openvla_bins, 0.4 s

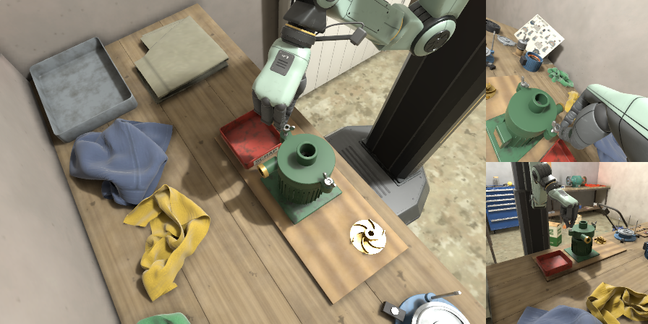R 82 -86 669, 3 54 84, -57 70 -42, 0, tips 19 45 148, 22 63 150, 8 52 81, -13 49 73. Camera 756, -8 -47 -88

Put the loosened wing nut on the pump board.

133 149 90 130 137 146 0 128 128 128 128 128 128 128 128 126 128 129 126
